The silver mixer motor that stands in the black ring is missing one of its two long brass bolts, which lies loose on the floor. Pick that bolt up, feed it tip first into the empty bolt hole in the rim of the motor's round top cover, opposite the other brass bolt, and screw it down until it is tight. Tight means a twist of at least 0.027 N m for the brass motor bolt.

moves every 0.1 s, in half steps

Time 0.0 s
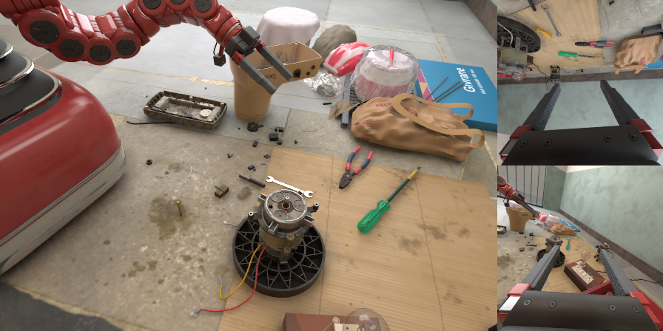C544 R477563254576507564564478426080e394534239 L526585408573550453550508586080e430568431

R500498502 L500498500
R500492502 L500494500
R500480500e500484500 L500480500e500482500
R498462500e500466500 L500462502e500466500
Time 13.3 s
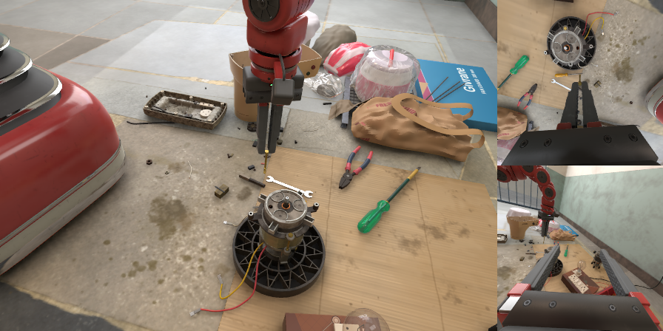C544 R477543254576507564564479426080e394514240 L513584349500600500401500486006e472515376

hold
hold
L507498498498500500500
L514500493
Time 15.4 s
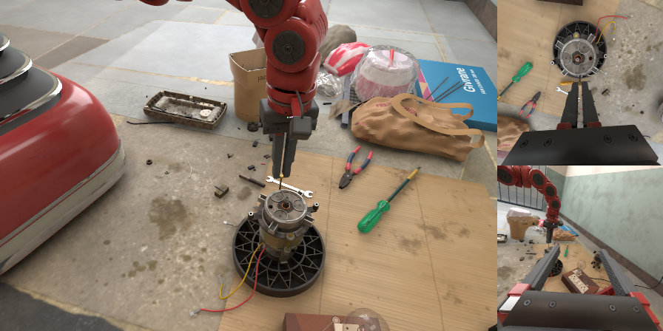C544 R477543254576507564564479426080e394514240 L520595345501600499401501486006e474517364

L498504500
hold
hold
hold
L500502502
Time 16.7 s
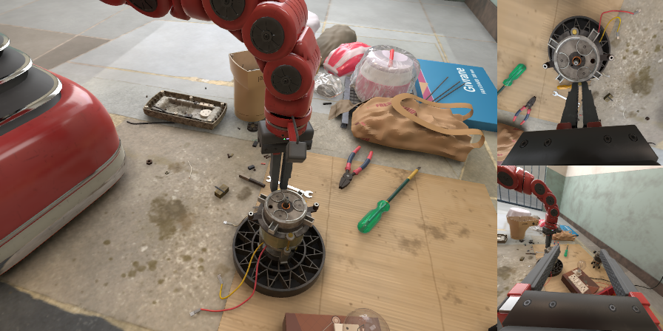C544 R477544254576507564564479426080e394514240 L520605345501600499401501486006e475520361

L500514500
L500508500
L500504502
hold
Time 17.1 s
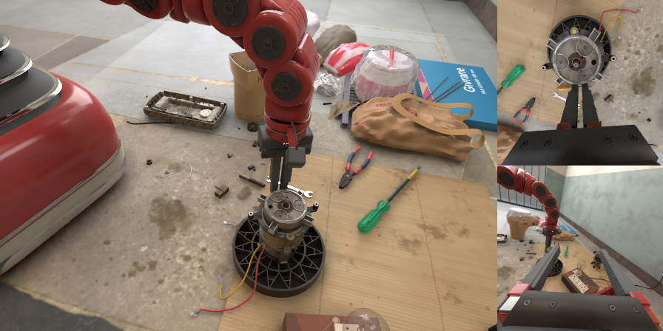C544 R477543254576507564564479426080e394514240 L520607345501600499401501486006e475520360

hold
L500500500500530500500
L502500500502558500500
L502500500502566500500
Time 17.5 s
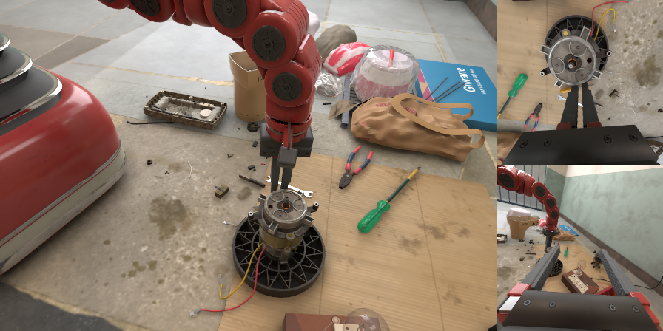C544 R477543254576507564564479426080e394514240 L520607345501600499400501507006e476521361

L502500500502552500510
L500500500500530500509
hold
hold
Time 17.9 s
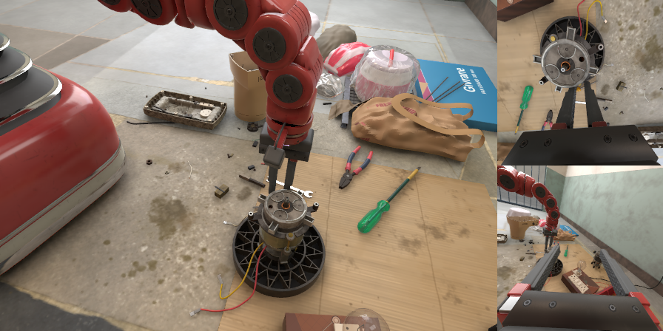C544 R477544254576507564564479426080e394514240 L520607345500600500403500525015e477523362

L500496500500500500500
hold
hold
hold
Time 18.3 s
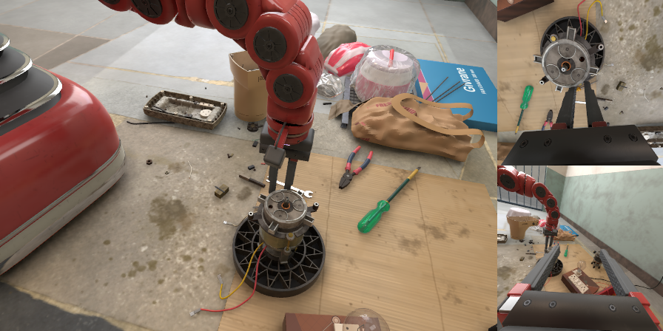C544 R477543254576507564564479426080e394514240 L521607345500600500403500525015e477522362

L498500501500456500500
L495500503500410500500e503468472
L493500502500382500500
L492496500500382500500
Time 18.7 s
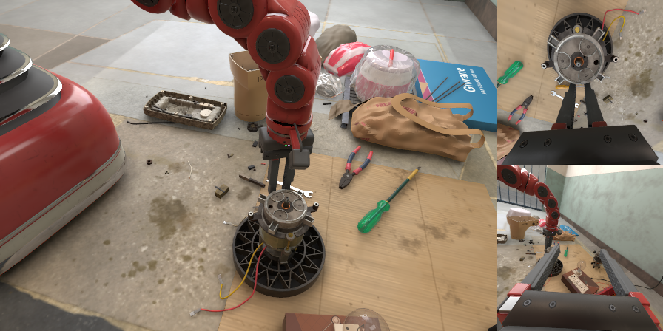C544 R477543254576507564564479426080e394514240 L520607345500600500404500472015e477518358

L490496498500414500500
L493496496500450500484
L500496500500478500500
L502496500
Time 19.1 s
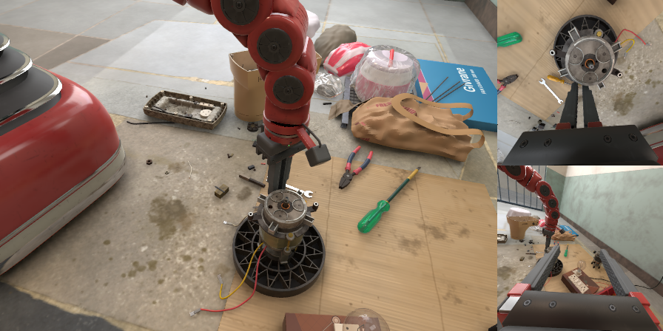C544 R477544254576507564564479426080e394514240 L519607345500600500418500443007e478511354

hold
L500496500500508500500
L504498501500548500500
L506498501500594500500e494526515
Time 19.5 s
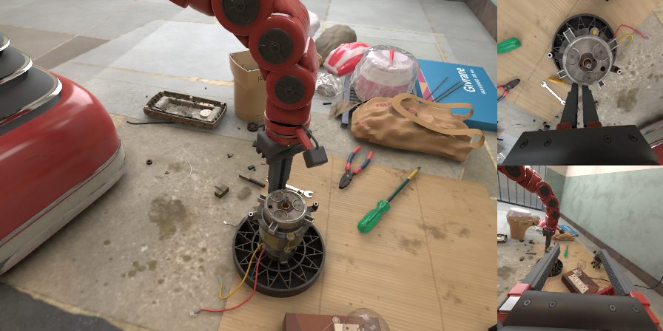C544 R477544254576507564564479426080e394514240 L519607345499600500409499458007e478512355

L508496502499622498500e493534521
L506498501498624500500e494544531
L504498501498592500500
L502496499498554500510
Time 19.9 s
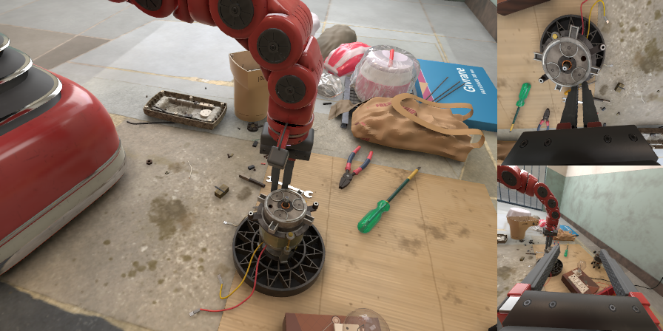C544 R477544254576507564564479426080e394514240 L521607345499600500403499524007e477519359

L500496498498524500508
hold
hold
hold
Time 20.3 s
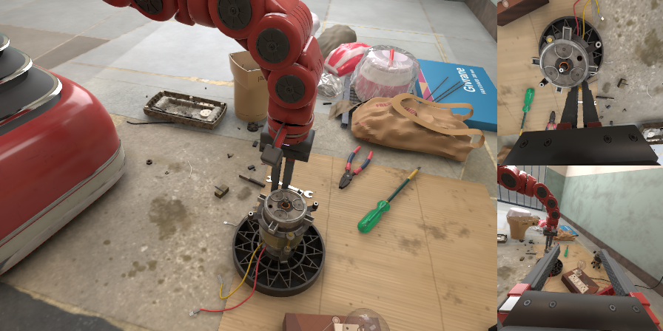C544 R477543254576507564564479426080e394514239 L521607345500600500405500531008e477521361

hold
hold
hold
L498498500500492500500
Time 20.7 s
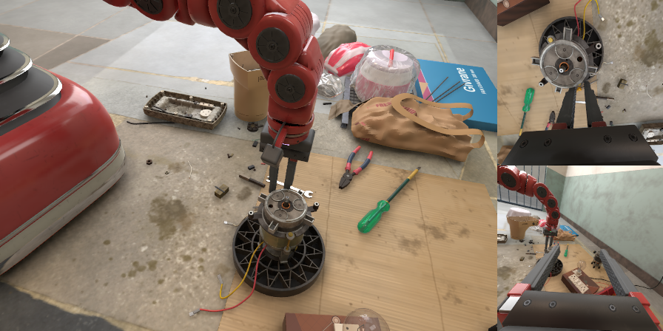C544 R477543254576507564564479426080e394514239 L521607345500600500405500530015e477521361

L498498500500456500500e502480484
L496498501500416500500
L494498500500386500500
L490496499500376500500
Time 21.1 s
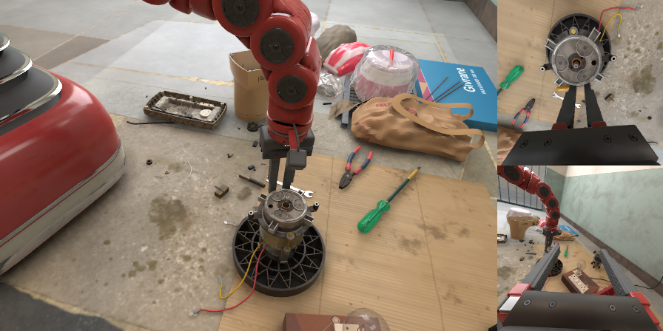C544 R477543254576507564564479426080e394514239 L520607345500600500402499478015e478515357

L492496498500402500500
L494496499500440500485
L498498501500472500500
hold
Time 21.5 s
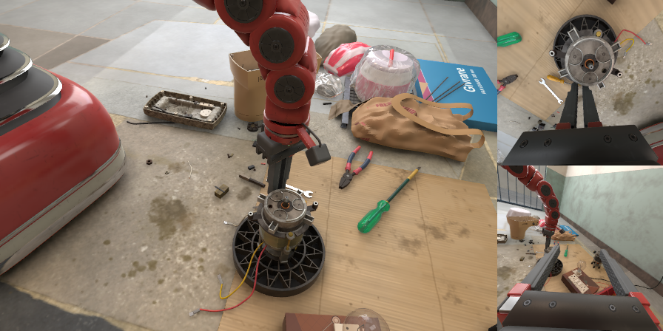C544 R477544254576507564564479426080e394514239 L519607345499600500418499443007e480509354

hold
L500496498500504500500
L502496500500540498500e493520502
L506498501500584498500
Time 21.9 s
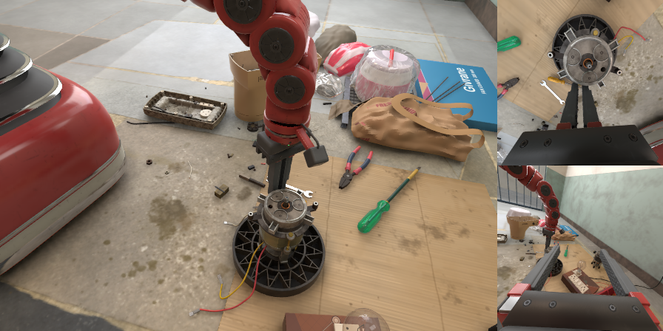C544 R477544254576507564564479426080e394514239 L519607345500600500411500455007e480510354

L508498502500618498500
L508498502498628500500
L504498501498600500500
L502498499498562500510
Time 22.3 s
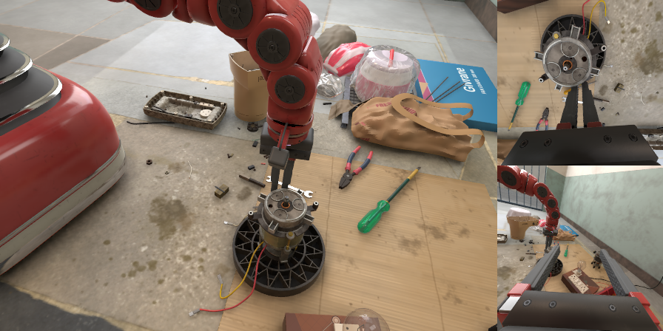C544 R477543254576507564564479426080e394514240 L520607345500600501403500523007e477519359

L500498498498528500508
hold
hold
hold
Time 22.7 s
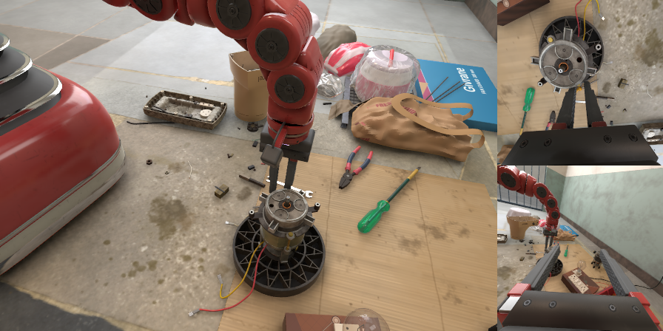C544 R477543254576507564564479426080e394514240 L521607345500600500405500531015e477521361

hold
L498498500500456500500
L500496502498412500500e508466475
L498496501498380500500
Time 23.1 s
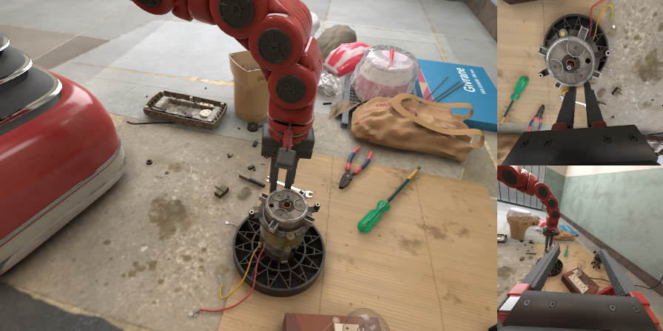C544 R477544254576507564564479426080e394514240 L521607345500600500400500498015e477518359

L494496500500378502500
L492498498500408502500
L496496499500444500485
L498496500
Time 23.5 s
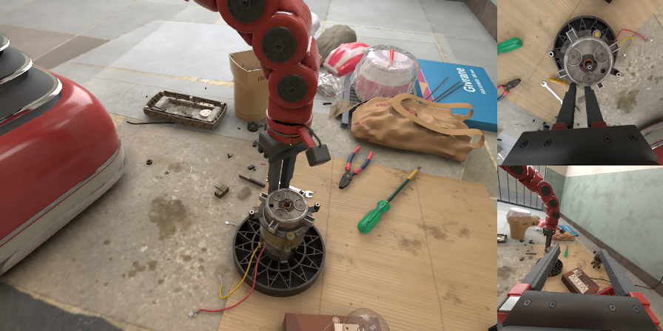C544 R477544254576507564564479426080e394514240 L520607345500600499415499447015e480510355

hold
hold
L500498500500504500500
L502498500500542500500
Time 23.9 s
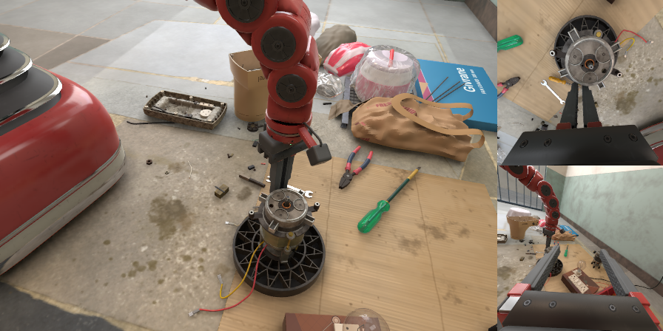C544 R477544254576507564564479426080e394514240 L520607345500600500415500448007e480510354

L503498503500588500500e492538516
L508498502500620500500
L506498501498626500500
L504498501498598500500
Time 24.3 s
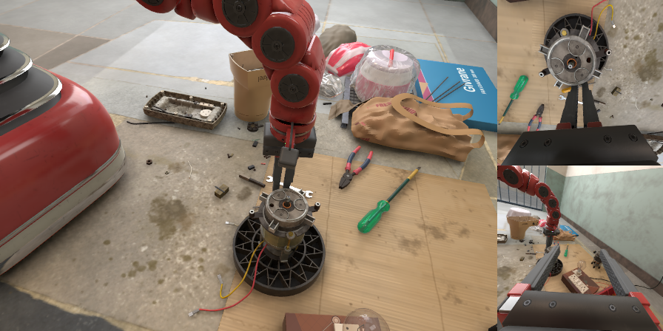C544 R477544254576507564564479426080e394514240 L521607345499600501401499516007e478518359

L500498500498560500510
L502498499498526500508
L500498498
hold
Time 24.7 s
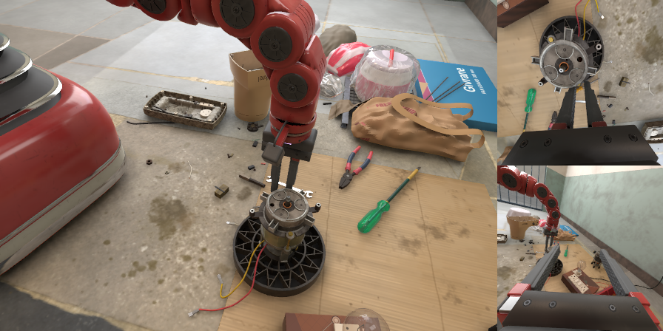C544 R477543254576507564564479426080e394514240 L522607345500600500406500533015e478521362

L498498500500496500500
L496498499500462500500
L494498500500420500500e501468473
L494498500500388500500
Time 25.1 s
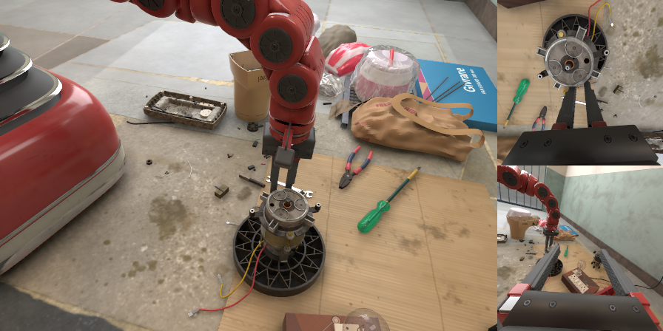C544 R477544254576507564564479426080e394514240 L521607345500600500400500503015e478520360

L492496498500378500500
L490496499500398500500
L494496500500434500485
L498496500500468500500
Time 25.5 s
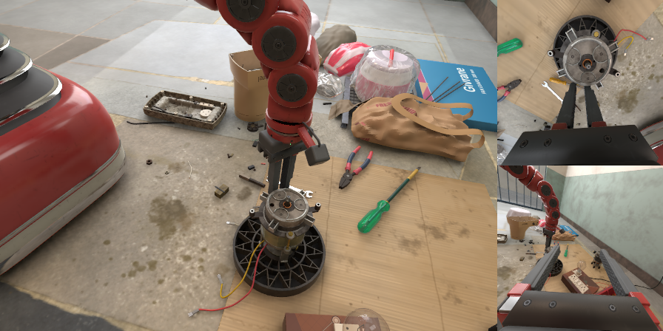C544 R477543254576507564564479426080e394514240 L520607345500600500414500448008e480510354

hold
hold
hold
L502498499500530500500
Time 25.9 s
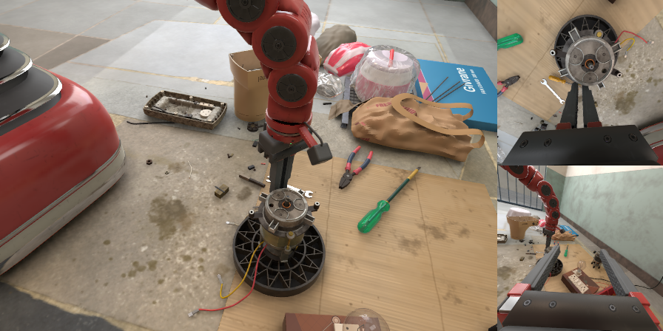C544 R477543254576507564564479426080e394514239 L520607345500600500416500446007e480510354

L504498501500576500500
L506498500498614500500e487548526
Re504500501 L506500501498630500500
L506500500499610498500
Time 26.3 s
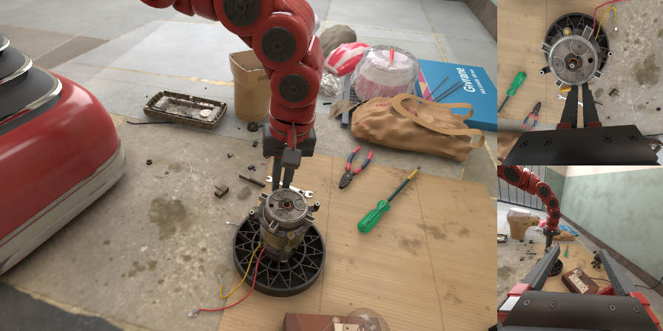C544 R477544254576507564564479426080e394514240 L521607345499600501401499510007e479516358

L502500499498572500510
L500498498498536500508
hold
hold
